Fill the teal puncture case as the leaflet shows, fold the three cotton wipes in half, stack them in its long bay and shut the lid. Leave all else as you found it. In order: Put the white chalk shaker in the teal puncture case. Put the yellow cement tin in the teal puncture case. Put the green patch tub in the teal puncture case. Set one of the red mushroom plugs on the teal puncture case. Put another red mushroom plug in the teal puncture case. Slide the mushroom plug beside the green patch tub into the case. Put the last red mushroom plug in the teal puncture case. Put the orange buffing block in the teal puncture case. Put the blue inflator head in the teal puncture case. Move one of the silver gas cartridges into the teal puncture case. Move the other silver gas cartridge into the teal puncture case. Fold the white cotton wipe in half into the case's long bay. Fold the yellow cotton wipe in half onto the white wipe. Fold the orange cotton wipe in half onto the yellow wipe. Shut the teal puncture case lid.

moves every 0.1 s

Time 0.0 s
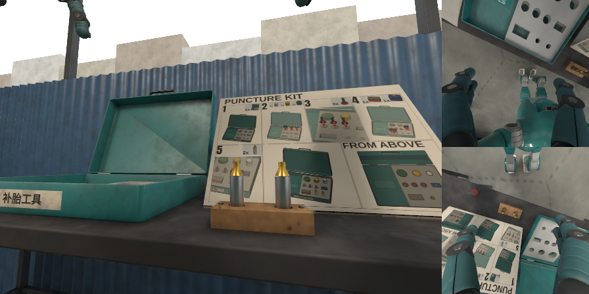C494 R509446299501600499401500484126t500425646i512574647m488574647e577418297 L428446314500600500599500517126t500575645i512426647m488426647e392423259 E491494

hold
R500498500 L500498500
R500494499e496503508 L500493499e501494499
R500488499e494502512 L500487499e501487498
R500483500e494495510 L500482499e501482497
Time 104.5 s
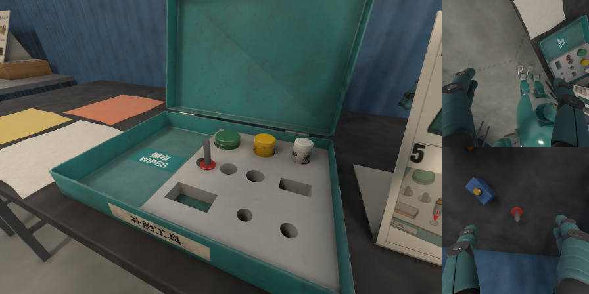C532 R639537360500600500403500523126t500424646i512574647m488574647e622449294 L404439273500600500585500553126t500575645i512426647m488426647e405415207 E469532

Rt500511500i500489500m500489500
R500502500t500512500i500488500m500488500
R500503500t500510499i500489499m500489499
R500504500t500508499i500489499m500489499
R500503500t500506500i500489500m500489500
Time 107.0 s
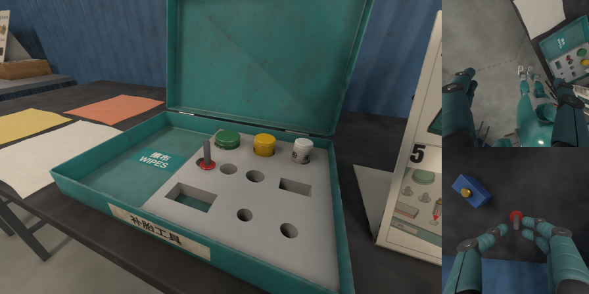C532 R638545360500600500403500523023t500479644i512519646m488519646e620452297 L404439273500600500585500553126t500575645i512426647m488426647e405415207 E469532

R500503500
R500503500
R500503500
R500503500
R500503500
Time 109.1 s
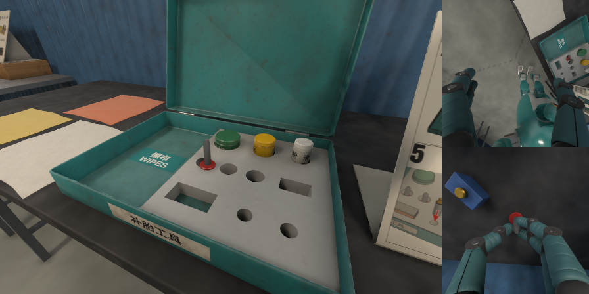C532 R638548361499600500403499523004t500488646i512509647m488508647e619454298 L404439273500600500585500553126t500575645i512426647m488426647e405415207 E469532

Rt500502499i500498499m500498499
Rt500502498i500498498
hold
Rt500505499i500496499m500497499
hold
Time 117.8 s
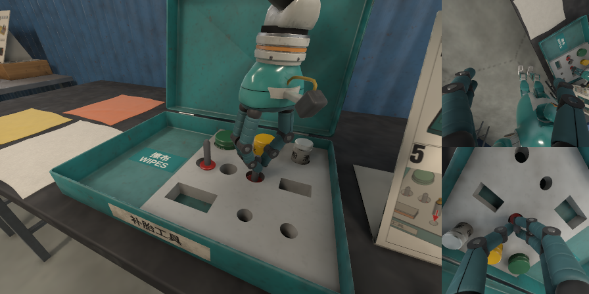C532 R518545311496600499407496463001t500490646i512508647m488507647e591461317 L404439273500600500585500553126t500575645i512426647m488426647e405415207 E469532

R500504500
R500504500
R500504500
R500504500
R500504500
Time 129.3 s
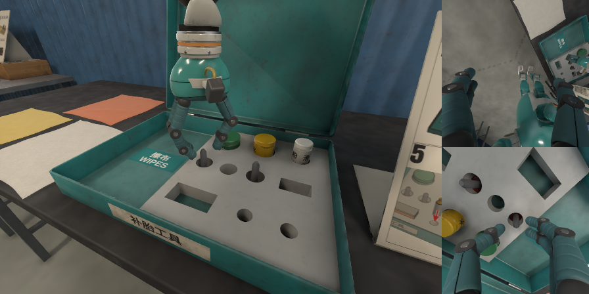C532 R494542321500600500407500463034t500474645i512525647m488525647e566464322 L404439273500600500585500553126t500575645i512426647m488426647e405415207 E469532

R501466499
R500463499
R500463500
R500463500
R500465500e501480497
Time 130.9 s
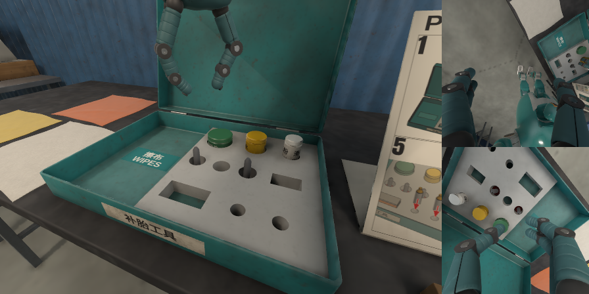C532 R494515321500600499407500463034t500474645i512525647m488525647e569450319 L404439274500600499585500553126t500575645i512426647m488426647e405415207 E469532

B485528443
B483532435
B482534430
B482535428
B483534429
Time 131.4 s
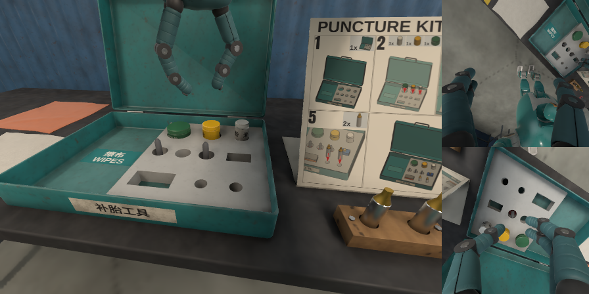C532 R494515321500600500407499463034t500474645i512525647m488525647e569450320 L404439273500600500585500553126t500575645i512426647m488426647e405415208 E469532

B484532435
B485528443
B488523452
B491517464
B494510478
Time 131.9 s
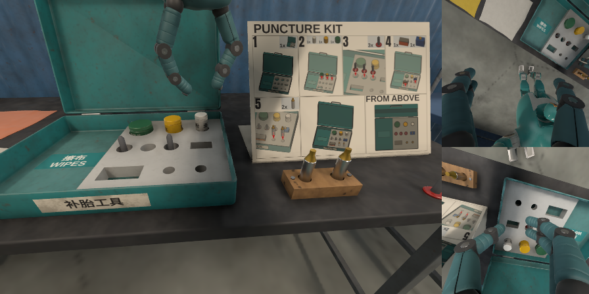C532 R494515321500600500407500463034t500474645i512525647m488525647e569450320 L404439273500600500585500553126t500575645i512426647m488426647e405415208 E469532

R500501502 B498504491
hold
hold
hold
hold
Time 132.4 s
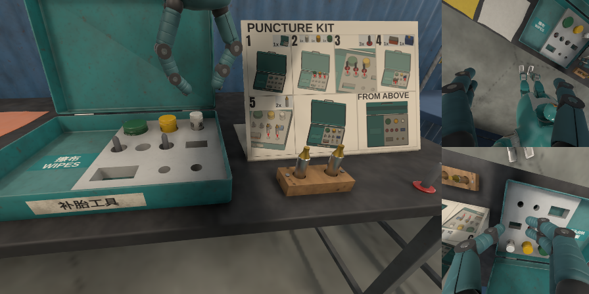C532 R494515321500600500407500463034t500474645i512525647m488525647e569450320 L404439273500600500585500553126t500575645i512426647m488426647e405415207 E469532

hold
hold
hold
E503499
E521497
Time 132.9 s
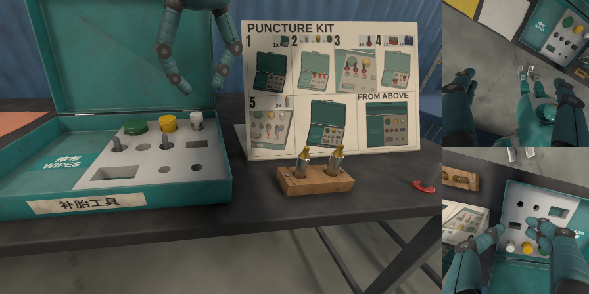C532 R495515321500600500407500463034t500474645i512525647m488525647e569450320 L404439274500600500585500553126t500575645i512426647m488426647e405415208 E469531

E548493
E570490
E574489
E555492
hold
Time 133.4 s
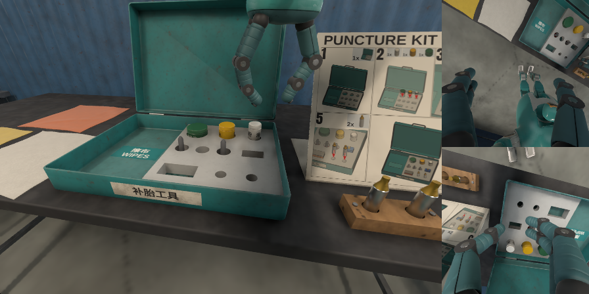C529 R523516319500600500400500493034t500474645i512525647m488525647e594451295 L422440301500600500597500525126t500575645i512426647m488426647e404416237 E486529

hold
hold
hold
hold
hold
R508500495500501500500t500502500i500498500m500498500
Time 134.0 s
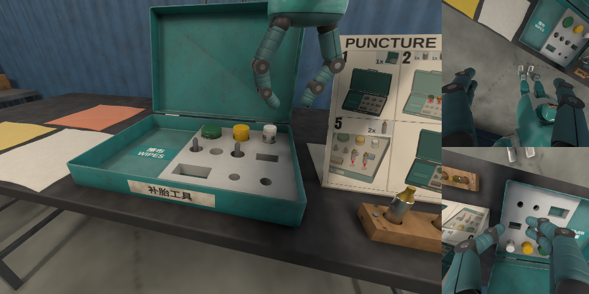C529 R527517317500600500400500497034t500474645i512525647m488525647e597451291 L425440304500600500598500521126t500575645i512426647m488426647e404416241 E489529

R516499490i500497499
R524499484500502500500i500498500
R530499481500503500500t500503499i500497499m500498499
R533499480500503500500t500500501i500500501m500499500
R533500480500503500500m500500501
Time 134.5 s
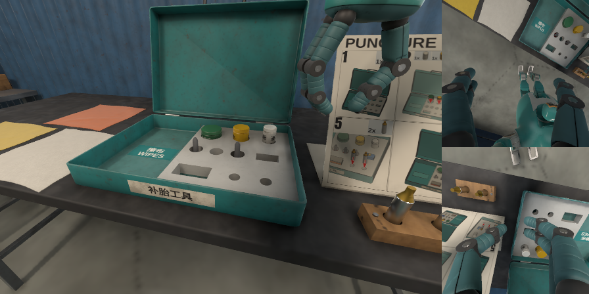C529 R542516308500600500400500502029t500476645i512522647m488522646e610450283 L425440304500600500598500521126t500575645i512426647m488426647e404416241 E489529

R532500480500503500500i500501500m500501500
R532499479499503499500
R532499479499503499500
R533500480500503500500t500500499
R534500481500503500500
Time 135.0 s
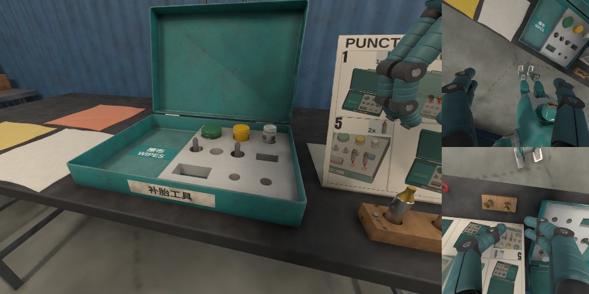C529 R560516297500600501400500507030t500476646i512523646m488523646e626447267 L425440304500600500598500521126t500575645i512426647m488426647e404416241 E489529

R534500483499503500500
R534502484499502500500
R534503485500502499500
R535503486500503499500
R535503488500503500500
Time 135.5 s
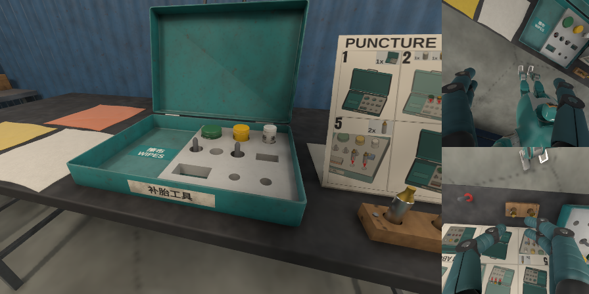C529 R579517289500600500401500513030t500476645i512523646m488523646e637444246 L425440304500600500598500521126t500575645i512426647m488426647e404416241 E489529

R536503488500503500500
R537503488500503500500
R536504488499503500500
R535504488499503500500e503497466
R536503488500503500500
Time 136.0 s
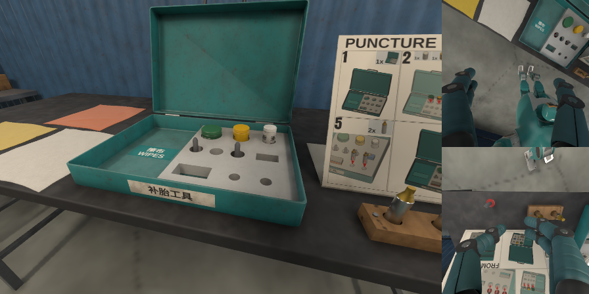C529 R599519282499600500402499518030t500476645i512523646m488523646e640440225 L425440304500600500598500521126t500575645i512426647m488426647e404416241 E489529

R536503488500503499500
R534506488500503499500
R532509490500503500500
R526515492
R520522495
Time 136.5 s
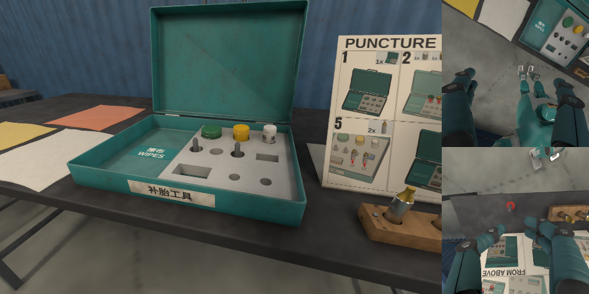C529 R616524277499600500403499522030t500476645i512523646m488523646e639438211 L425440304500600500598500521126t500575645i512426647m488426647e404416241 E489529

R513529497
R508533498
R504527499
R502518500
R501509500
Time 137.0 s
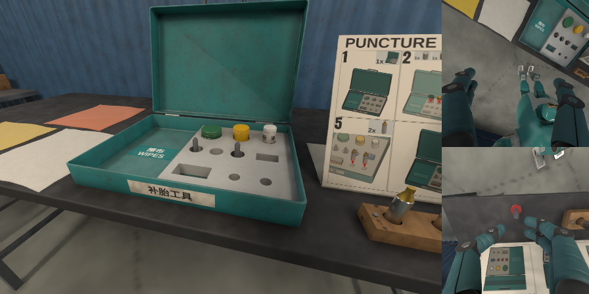C529 R619538276500600500403500522030t500476645i512523646m488523646e640438216 L425440304500600500598500521126t500575645i512426647m488426647e404416241 E489529

hold
hold
R500503499t500502500i500498500m500498500
R500508499501501501500
R499513498501501502500
R500516498501500503500t500502500i500498500e502505504
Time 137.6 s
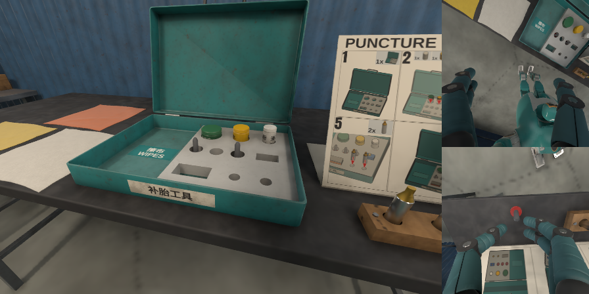C529 R619541275498600501403498523027t500477645i512521646m488522646e640439217 L425440304500600500598500521126t500575645i512426647m488426647e404416241 E489529

R500517498501500503500t500499500i500501500m500501500
R500516498501500502500t500502500i500498500m500498500
R500513497500500502500t500500501i500500501m500500501
R500509499
Ri500501500
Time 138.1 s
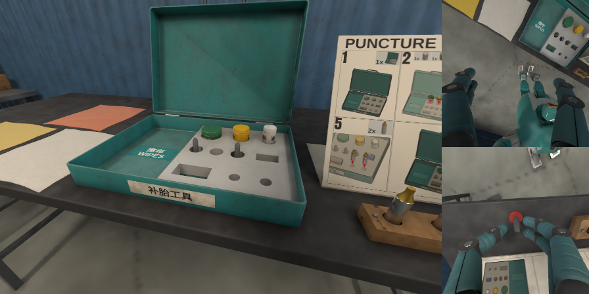C529 R619549274494600501403494523026t500478646i512521647m488521647e640441220 L425441304500600500598500521126t500575645i512426647m488426647e404416241 E489529

hold
hold
Rt500506500i500495500m500494500
hold
Rt500506499i500495500m500494499
Rt500506500i500495500m500494500
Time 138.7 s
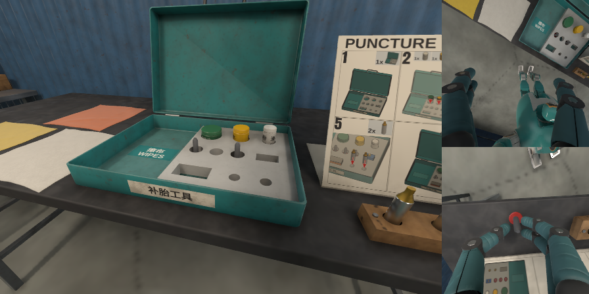C529 R619549274494600501403494523016t500483646i512517647m488516647e640441220 L425441304500600500598500521126t500575645i512426647m488426647e404416241 E489529

Rt500506500i500495500m500494500
Rt500505500i500495500m500495500
Rt500506500i500495500m500494500
Rt500506500i500495500m500494500
Rt500501500i500495500m500494500
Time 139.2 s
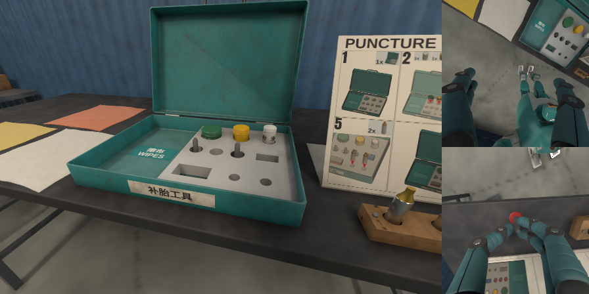C529 R619549274494600501403494523003t500490646i512511647m488510647e640441220 L425441304500600500598500521126t500575645i512426647m488426647e404416241 E489529

Rt500503499i500498499m500498499
Rt500505497i500497498m500497498
Rm500498498
hold
hold
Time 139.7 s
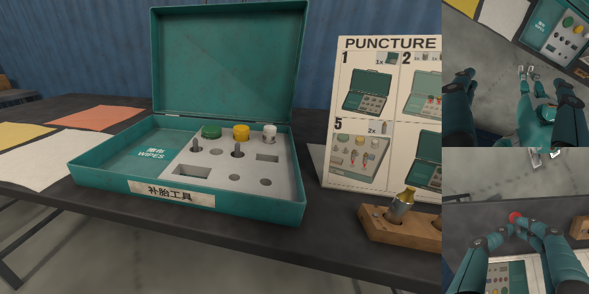C529 R619549274494600501403494523001t500491645i512510647m488509647e640441220 L425441304500600500598500521126t500575645i512426647m488426647e404416241 E489529

hold
hold
R500491500
R500481499
R500471499
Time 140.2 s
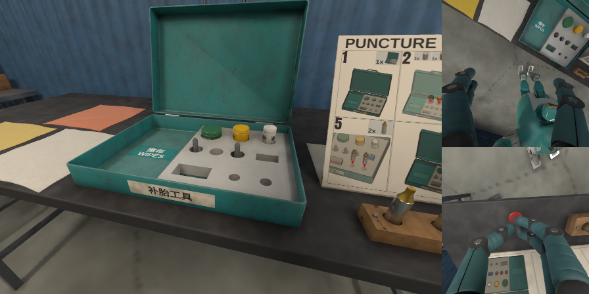C529 R619544274494600501403494523001t500491645i512510647m488509647e640440217 L425441304500600500598500521126t500575645i512426647m488426647e404416241 E489529

R500465500
R499463500
R498463500500500500500e497499479
R495467501e498501484
R492471503e499501492
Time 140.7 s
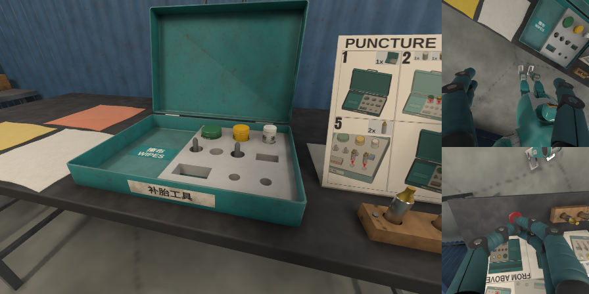C529 R618524274494600502403494523001t500492645i512510647m488509647e638438207 L425441304500600500598500521126t500575645i512426647m488426647e404416241 E489529

R487476505500498500500
R481480508500496500500
R475486510500495500500
R471491512500494500500
R468495513500494500500
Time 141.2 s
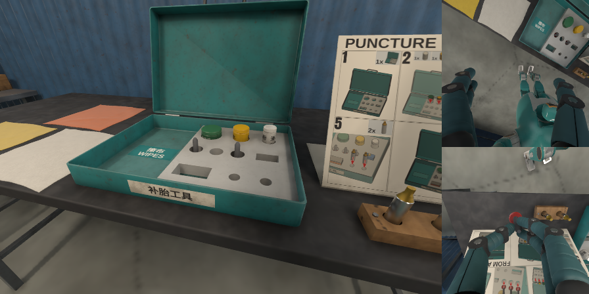C529 R605516280494600502401494515001t500492645i512510647m488509647e639438212 L425441304500600500598500521126t500575645i512426647m488426647e404416241 E489529

R465497513500494500500
R464498514500494500500
R464498515500494501500
R464498514500494501500
R464498514500494500500
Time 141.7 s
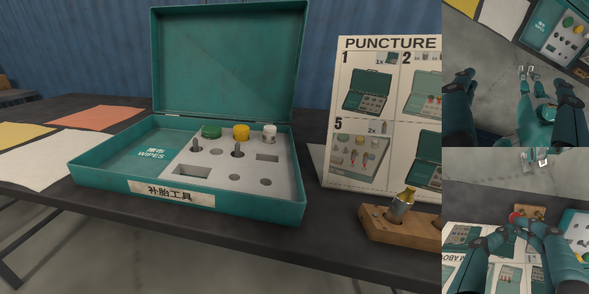C529 R585514287494600501400494504001t500492645i512510647m488509647e640441231 L425441304500600500598500521126t500575645i512426647m488426647e404416241 E489529

R464498514500494500500
R465498514500494501500
R465498515500494501500
R465498515500494500500
R465498516500494500500e481504540
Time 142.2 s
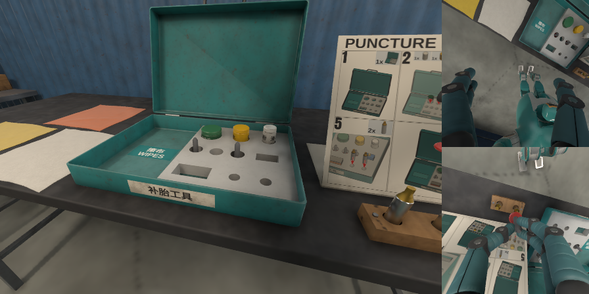C529 R566513295494600500401494492001t500492645i512510647m488509647e633446254 L425440304500600500598500521126t500575645i512426647m488426647e404416241 E489529

R467499517500494500500
R468500519501493500500
R468500520501493501500
R468501522500492501500
R469502523500492500500
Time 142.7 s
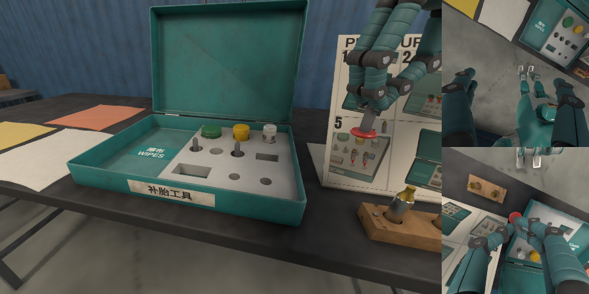C529 R548513306494600499403494478001t500492645i512510647m488509647e621448273 L425440304500600500598500521126t500575645i512426647m488426647e404416242 E489529

R470502523500493500500
R470501524501492500500
R470502524501492500500
R470502523500492500500
R470502524500493500500
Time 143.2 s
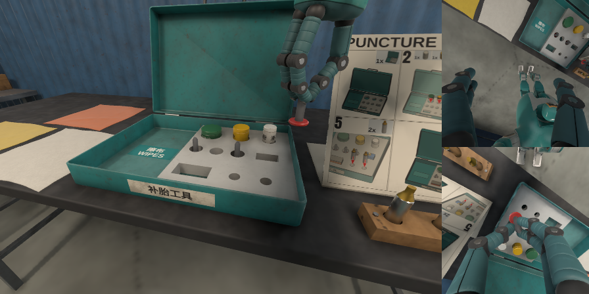C529 R531515319494600498407494464001t500492645i512510647m488509647e604452287 L425440304500600500598500521126t500575645i512426647m488426647e404416241 E489529

R470502524501493500500e467502517
R470502523501492500500
R470501524501492500500
R470503524500492500500
R470502524500492501500
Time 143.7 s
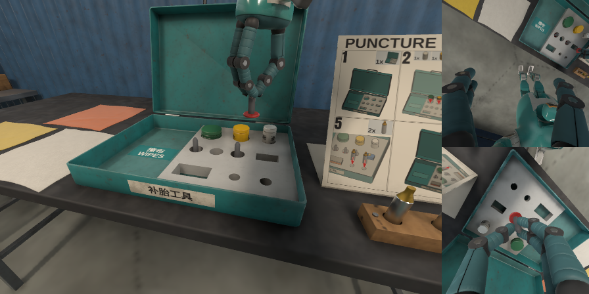C529 R515516332495600497413494451001t500492645i512510647m488509647e585455296 L425441304500600500598500521126t500575645i512426647m488426647e404416241 E489529

R471503523501493501500
R473505521501493500500
R476510518501493500500
R481516515501494500500
R487523511
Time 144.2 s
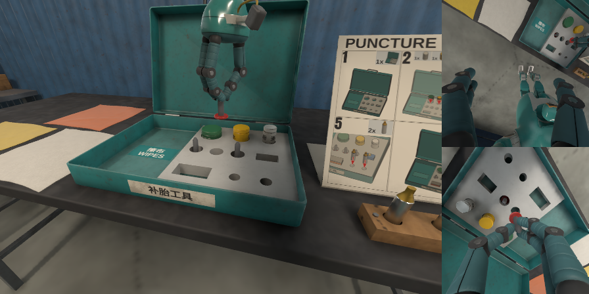C529 R502522342495600497420494441001t500492645i512510647m488509647e566460299 L425440304500600500598500521126t500575645i512426647m488426647e404416241 E489529

R492528507
R496534503e492515501
R499536501e496515500
R500528501e498513500
R500519500
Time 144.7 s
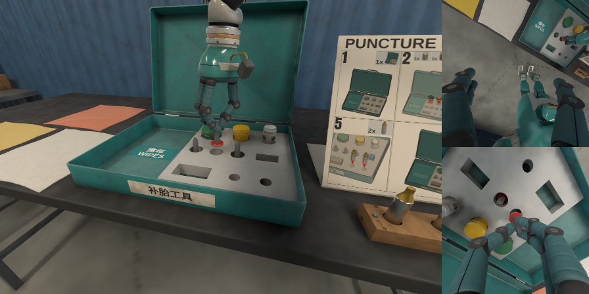C529 R501538344495600497420494441001t500492645i512510647m488509647e562468299 L425441304500600500598500521126t500575645i512426647m488426647e404416241 E489529

R500509500
hold
R500500500
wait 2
R500502500
R499503499
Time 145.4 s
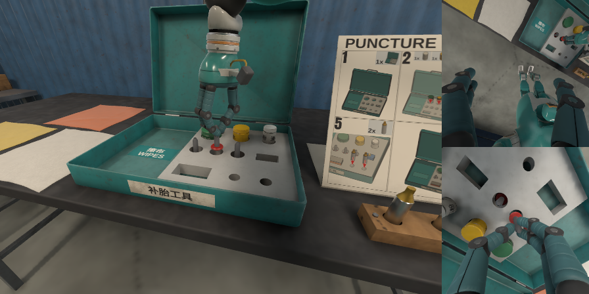C529 R501540344495600497420494441001t500492645i512510647m488509647e562470299 L425441304500600500598500521126t500575645i512426647m488426647e404416241 E489529

R499504499
R499504499
R500504500
R500504500
R500504500
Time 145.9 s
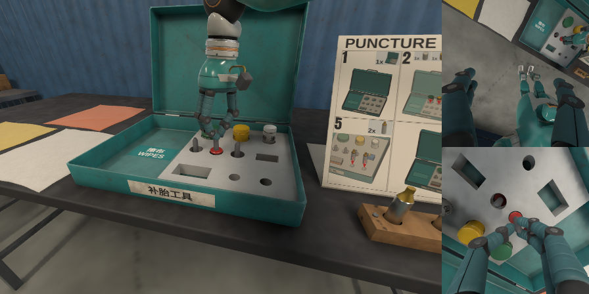C529 R500542343495600497420494441001t500492645i512510647m488509647e561471299 L425441304500600500598500521126t500575645i512426647m488426647e404416241 E489529

R500504500
R500504500
R500504500
R500504500
R500505500
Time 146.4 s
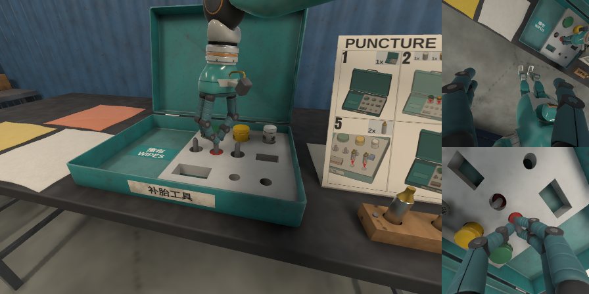C529 R500545343495600497420494441001t500492645i512510647m488509647e561472299 L425441304500600500598500521126t500575645i512426647m488426647e404416241 E489529

R500505500
R500504500
R500504500
R500504500
R500504500
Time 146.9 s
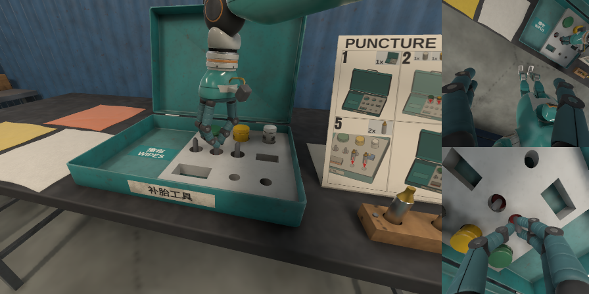C529 R500547343495600497420494441001t500492645i512510647m488509647e561474299 L425441304500600500598500521126t500575645i512426647m488426647e404416241 E489529

R500504500
R500504500
R500504500
hold
hold
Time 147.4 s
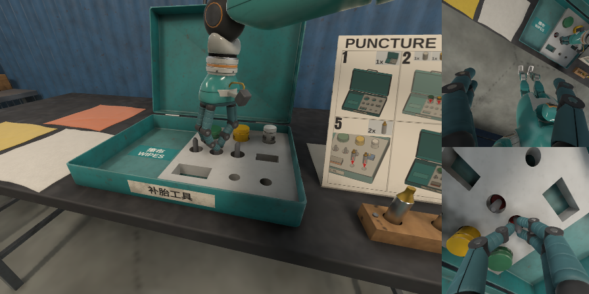C529 R500549343495600497420494441001t500492645i512510646m488509647e560475299 L425441304500600500598500521126t500575645i512426647m488426647e404416241 E489529

Rt500503499
Rt500498500i500501500m500501500
Rt500490500i500508500m500509500
Rt500485500i500513500m500514500
Rt500486500i500513500m500514500
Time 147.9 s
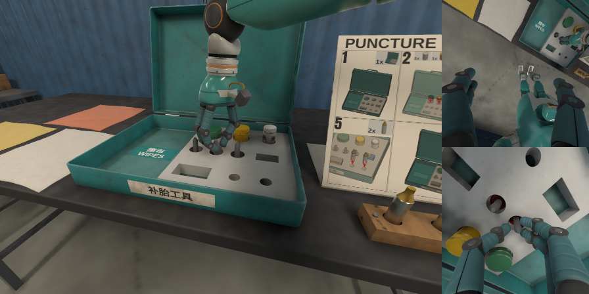C529 R500549343495600497420494441020t500481646i512518646m488518647e560475299 L425441304500600500598500521126t500575645i512426647m488426647e404416241 E489529

Ri500508500
Rm500504500
hold
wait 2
R500491500
R500481500
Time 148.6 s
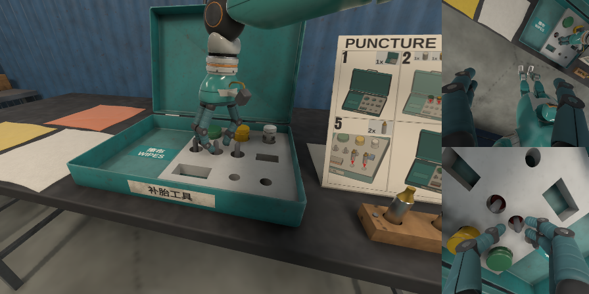C529 R500548343495600497420494441032t500475645i512524646m488524647e561474299 L425441304500600500598500521126t500575645i512426647m488426647e404416241 E489529

R500470500
R500464500
R501462499e503477501
R502463497t500496500i500504500m500504500
R506464495500502500500t500488500i500512500m500512500 L500500500
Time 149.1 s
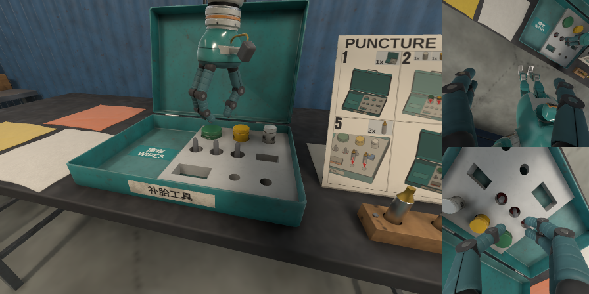C529 R501529343495600497420494441033t500474645i512524647m488524647e563464299 L425441304500600500598500521126t500575645i512426647m488426647e404416241 E489529

R509466492500504500500
R513468489501508499500
R515470487503512499500
R518472484503514500500e529478494
R520473482503514500500
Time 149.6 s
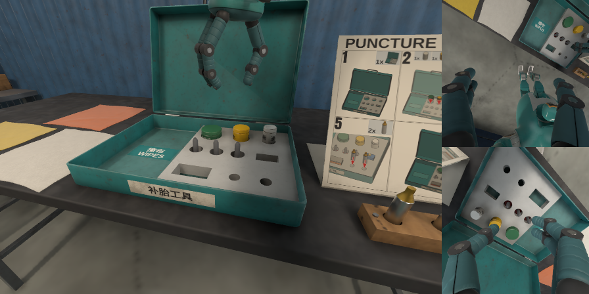C529 R508511337495600502411497455055t500463645i512535647m488535647e575453298 L425440304500600500598500521126t500575645i512426647m488426647e404416241 E489529

R522473481503514500500
R521472481503514500500
R521473481502514499500
R521474481502514499500
R521474482503514500500
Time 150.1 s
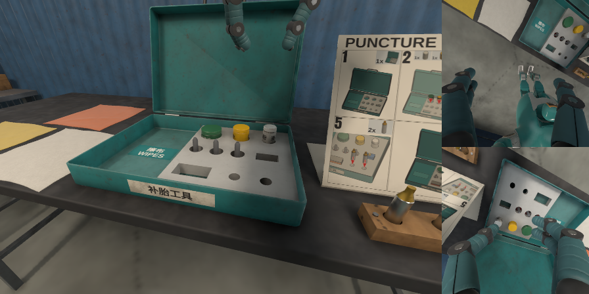C529 R520496327497600510402499480055t500463645i512535646m488535647e590443292 L425440304500600500598500521126t500575645i512426647m488426647e404416241 E489529

R522475482503514500500
R523477482503514500500
R524479482502514499500e520486484
R525482482502515499500e520486483
R527485482501515499500e521489482
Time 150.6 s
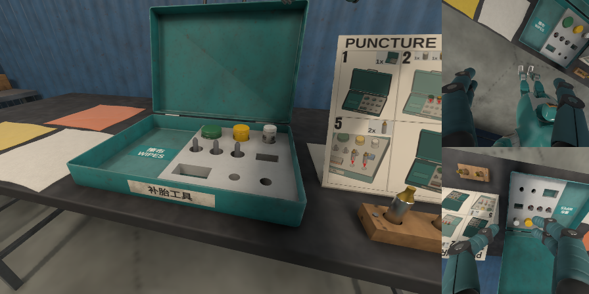C529 R532484317501599516400500508055t500463645i512535646m488536647e602435283 L425440304500600500598500521126t500575645i512426647m488426647e404416241 E489529

R529489483500515499500
R530489484501515500500
R531493484501515500500
R531493484501515499500
R531493484501515499500
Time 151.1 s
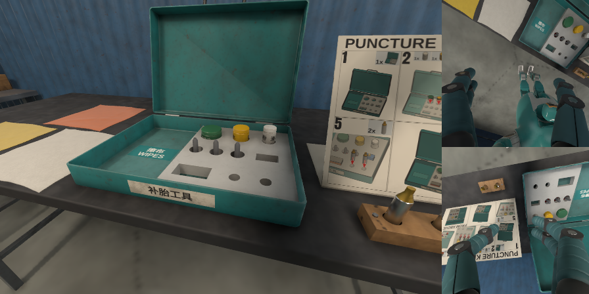C529 R549479308507598517407500536055t500463645i512535646m488536647e614433272 L425441304500600500598500521126t500575645i512426647m488426647e404416241 E489529

R531494483501515499500
R531494483501515499500
R530494485501515500500
R524495488500512500500
R515497492500507499500
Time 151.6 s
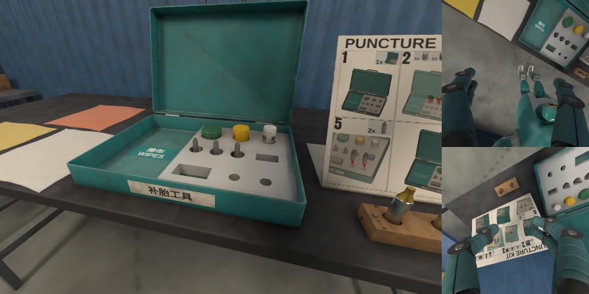C529 R565476300512598516419500559055t500463645i512535646m488536647e625434260 L425440304500600500598500521126t500575645i512426647m488426647e404416241 E489529

R507498496500504499500
hold
hold
hold
B500499501
B501495505
